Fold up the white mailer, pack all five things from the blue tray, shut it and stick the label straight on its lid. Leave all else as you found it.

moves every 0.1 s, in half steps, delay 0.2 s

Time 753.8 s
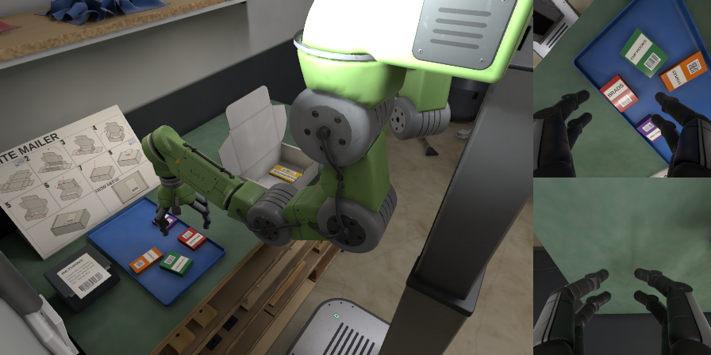C539 R539652546467591524441500420035t518474647i518525646m482525646r482475646e577614458 L438663403500600500403500474092t518554647i518446647m482446647r482554647e502615363

L502504499500438500500
L502504499500438500500
L502504499500440500500
L502506496500440500500
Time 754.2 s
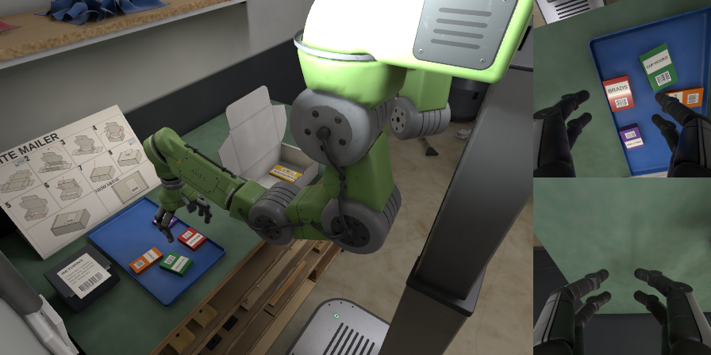C539 R539652546467591524441500420035t518474647i518525646m482525646r482475646e577614458 L439664403500600500424500435092t518554647i518446647m482446647r482554647e503614362

L500504497500438500500
L500506497500438500500
L502504499500438500500
L503506498500440500500
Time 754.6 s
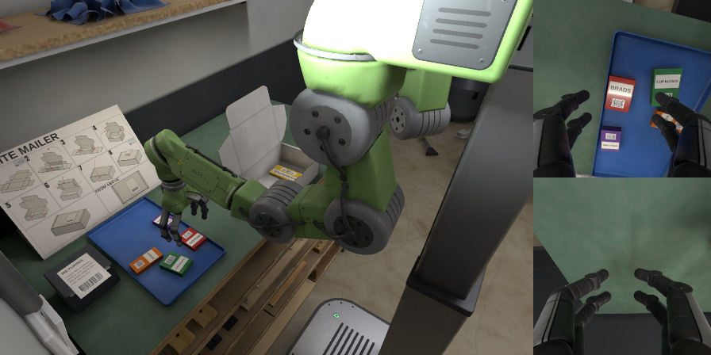C539 R539652546467591524441500420035t518474647i518525646m482525646r482475646e577614458 L439665403500600500459500409092t518554647i518446647m482446647r482554647e503612362

L502504499501440502500
L500506497500440500500
L500504497500442500500
L500504497500446500500
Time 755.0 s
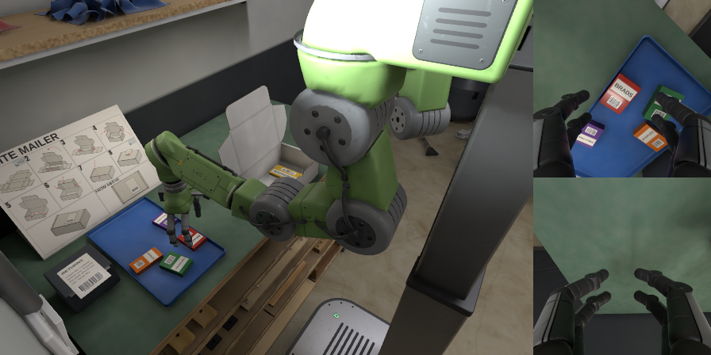C539 R539652546467591524441500420035t518474647i518525646m482525646r482475646e577614458 L439666403500600500502500400092t518554647i518446647m482446647r482554647e504611362

L502506499501452502500
L502506499501454502500
L503506498500458500500
L502504496500460500500
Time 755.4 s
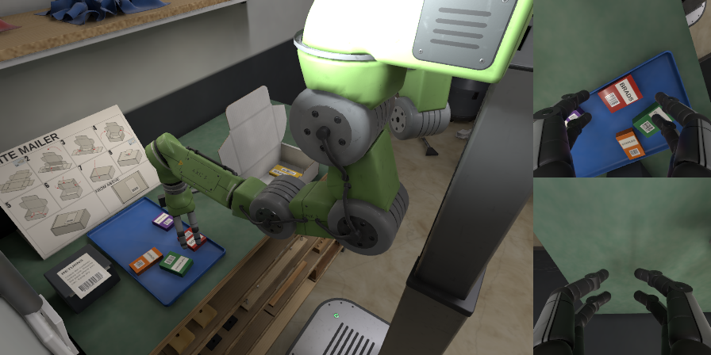C539 R539652546467591524441500420035t518474647i518525646m482525646r482475646e577614458 L439668403500600500540500408092t518554647i518446647m482446647r482554647e504609362

L500512497500458500500
L502534499500452500500
L502546499500456500500t500495500i500503500m500504500r500496500
L500534497501474502500i500504500
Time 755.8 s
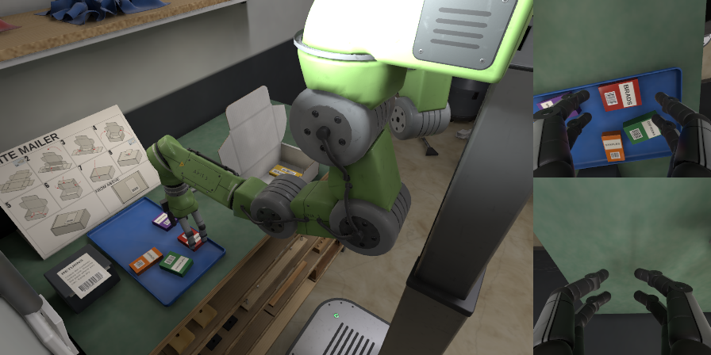C539 R539652546467591524441500420035t518474647i518525646m482525646r482475646e577614458 L439670403500600500566500425092t518554647i518446647m482446647r482554647e504609361

L500518497m500505500r500496500
L502510499t500501500i500501500m500502500
L503508498t500497500i500507500m500507500r500493500
Lt500500499i500503500m500503500r500497500
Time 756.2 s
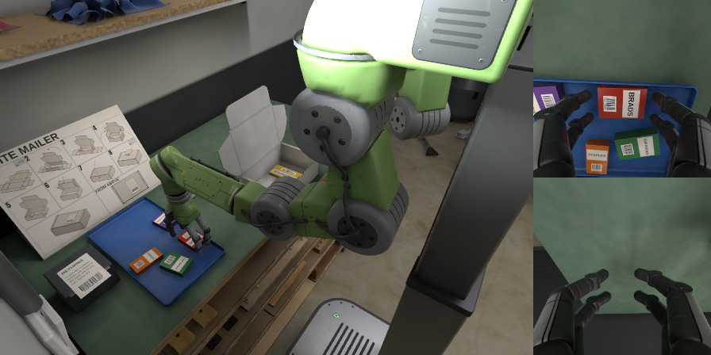C539 R539652546467591524441500420035t518474647i518525646m482525646r482475646e577614458 L439677403500600500580500440084t518549647i518449647m482450647r482550647e504610361

L500500497t500497500i500504500m500505500r500495500
Lt500497500i500504500m500505500r500495500
hold
Lt500497500i500504500m500505500r500495500
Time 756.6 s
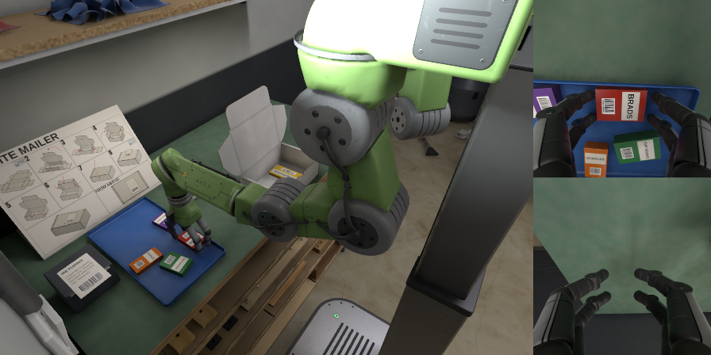C539 R539652546467591524441500420035t518474647i518525646m482525646r482475646e577614458 L439678403499600500580500440079t518548646i518453647m482454647r482546647e504611361

Lt500497500i500505500m500505500r500495500
Lt500496500i500505500m500500499r500500499
Lt500495500i500505500m500499500r500501500
Lt500495500i500499500m500499500
Lt500497500i500506499m500506500r500493500
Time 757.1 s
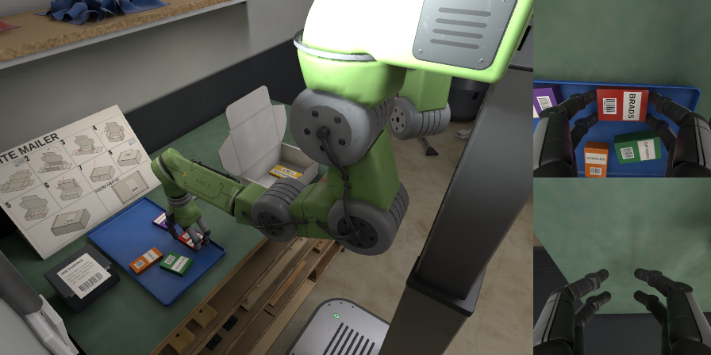C539 R539652546467591524441500420035t518474647i518525646m482525646r482475646e577614458 L439678403499600500580500440068t518543647i518459647m482458646r482542647e504611361

Lt500492499i500515498m500515499r500485499
Lt500486498i500524496m500523497r500478497
Li500523496m500522496r500479496
L502482499r500479496
L502442499m500520496
L502422499
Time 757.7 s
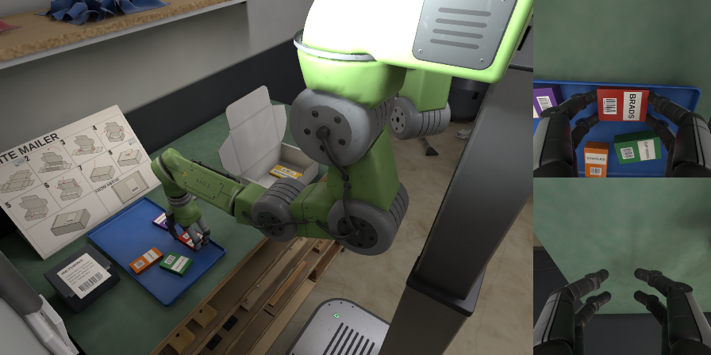C539 R539652546467591524441500420035t518474647i518525646m482525646r482475646e577614458 L439678403500600500580500440064t518541647i518460647m482460647r482541647e504611361

L500446497
L500482497
hold
hold
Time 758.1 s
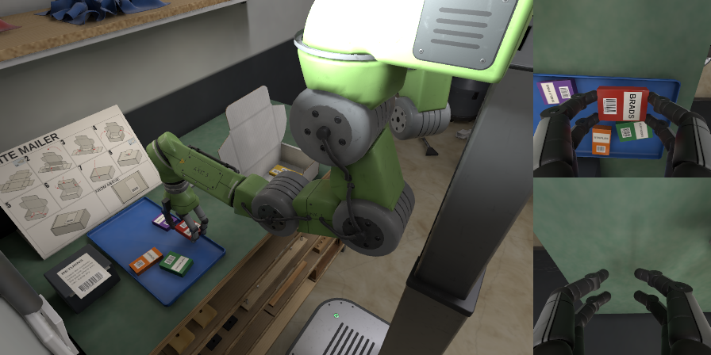C539 R539652546467591524441500420035t518474647i518525646m482525646r482475646e577614458 L439666403499600500580501440064t518541647i518460647m482460647r482541647e505607361

hold
hold
hold
L502500499
L502500499
